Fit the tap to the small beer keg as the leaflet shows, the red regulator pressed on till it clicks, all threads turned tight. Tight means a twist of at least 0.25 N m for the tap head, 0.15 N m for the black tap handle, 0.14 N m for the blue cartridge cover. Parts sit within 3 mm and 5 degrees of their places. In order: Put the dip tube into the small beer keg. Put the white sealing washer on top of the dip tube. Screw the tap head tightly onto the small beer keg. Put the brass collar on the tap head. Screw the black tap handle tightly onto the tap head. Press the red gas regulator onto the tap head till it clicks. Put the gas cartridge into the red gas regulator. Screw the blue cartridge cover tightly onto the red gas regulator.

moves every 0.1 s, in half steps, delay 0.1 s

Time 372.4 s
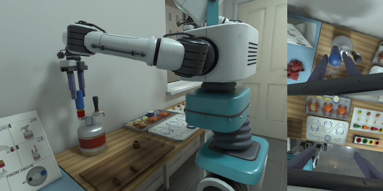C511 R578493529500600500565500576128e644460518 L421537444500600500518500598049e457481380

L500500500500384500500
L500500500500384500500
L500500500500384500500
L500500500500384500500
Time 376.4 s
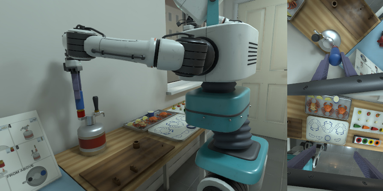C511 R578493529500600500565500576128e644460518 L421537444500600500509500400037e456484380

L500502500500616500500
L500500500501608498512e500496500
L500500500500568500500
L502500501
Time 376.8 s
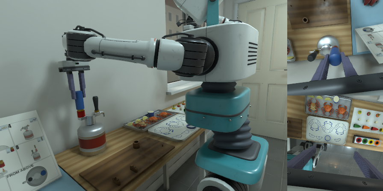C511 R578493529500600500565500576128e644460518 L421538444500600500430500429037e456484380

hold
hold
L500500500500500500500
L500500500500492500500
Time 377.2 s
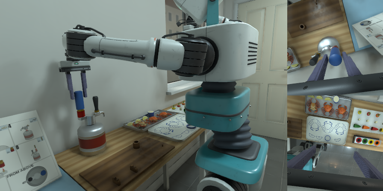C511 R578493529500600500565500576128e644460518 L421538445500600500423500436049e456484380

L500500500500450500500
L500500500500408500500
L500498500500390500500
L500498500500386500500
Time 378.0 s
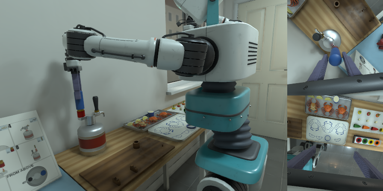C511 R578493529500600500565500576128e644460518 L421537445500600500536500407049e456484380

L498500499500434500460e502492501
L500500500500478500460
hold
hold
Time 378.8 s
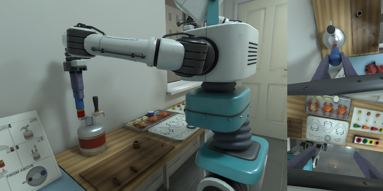C511 R578493529500600500565500576128e644460518 L421537445500600500577500436037e456483380

hold
L500504500500520500500
L500508500500558500500
L498512499500582500500
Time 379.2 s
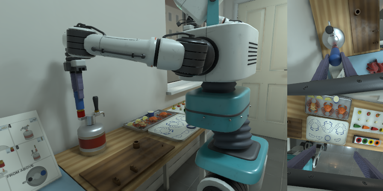C511 R578493529500600500565500576128e644460518 L421537445500600500569500427037e456483380

L498516499500590500500
L498518499500592500500
L497518501500592500500
L497520501498578499500
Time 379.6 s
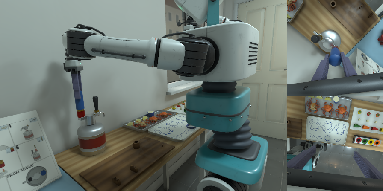C511 R578493529500600500565500576128e644460518 L421537444500600500507500400037e456484379

L497520501500554500500
L497520501500538500500
L499520502498532499500
L499520502500532500500
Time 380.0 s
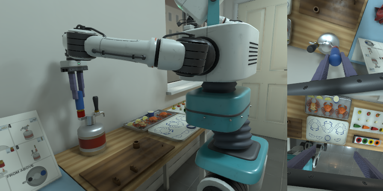C511 R578493529500600500565500576128e644460518 L421537444500600500469500405037e456484380

L499518502500532500500
L499520502498532499500
L499520502500534500500
L499518502500534500500
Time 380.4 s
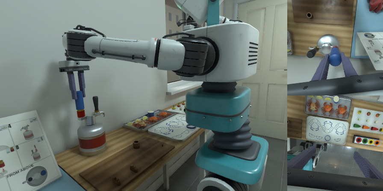C511 R578493529500600500565500576128e644460518 L421537444500600500448500415037e456484380

L499518502498532499500
L499520502500532500500
L500520500498536499500
L501520498498530499500
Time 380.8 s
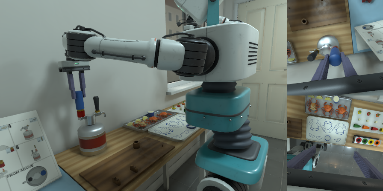C511 R578493529500600500565500576128e644460518 L421538445499600501430500429037e456485380

L500520496498516499500
hold
hold
L499502497498500499500
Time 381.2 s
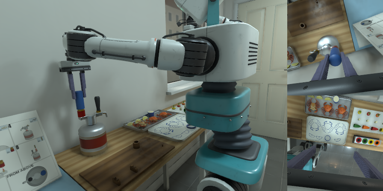C511 R578493529500600500565500576128e644460518 L421538445499600501424500436037e456485380

L498504495498502499518
hold
L498504495498500499500
L498504495
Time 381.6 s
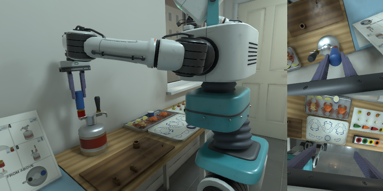C511 R578493529500600500565500576128e644460518 L421537445500600501423500436037e456485379

hold
hold
L502496501
L502476501
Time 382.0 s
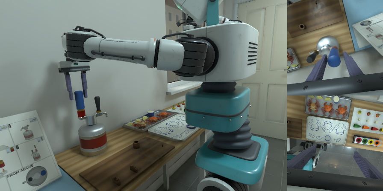C511 R578493529500600500565500576128e644460518 L421538444500600500423500436055e456485379

L504456497500496500500
L522450485500480500500
L542454471500460500525
L555466460500440500500
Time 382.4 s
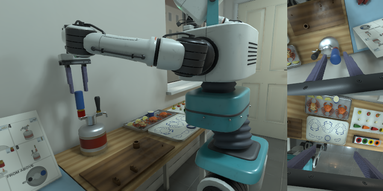C511 R578493529500600500565500576128e644460518 L424529442500600500431500428055e456482378

L562478455498428499500e503480433
L565484454499422497500e507476435
L565486454499422497500
L561488456499428497500
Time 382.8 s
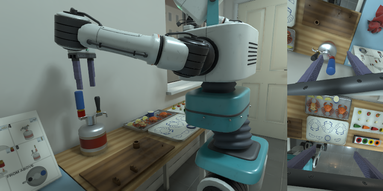C511 R578493529500600500565500576128e644460518 L437524432499600500479500402080e457477364

L556490461500436496500
L549490466500446496500
L539492471499456497500
L531494478498472499500
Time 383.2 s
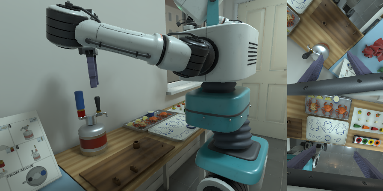C511 R578493529500600500565500576128e644460518 L449521424501600500524500403080e458477353

L522496485500486500500
L514498492
hold
hold
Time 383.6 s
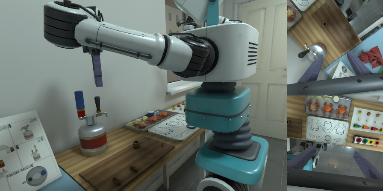C511 R578493529500600500565500576128e644460518 L453520421500600501534500406080e459477350

hold
hold
hold
hold
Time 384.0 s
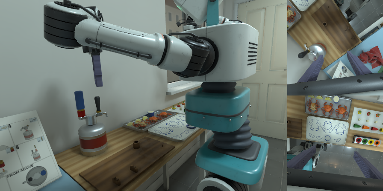C511 R578493529500600500565500576128e644460518 L453520421501600500534500406080e459477350

hold
hold
hold
hold
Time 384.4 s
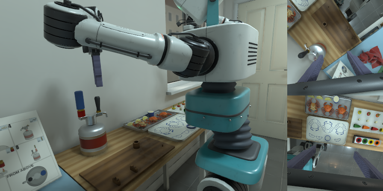C511 R578493529500600500565500576128e644460518 L453521421501600500534500406080e459477350

done
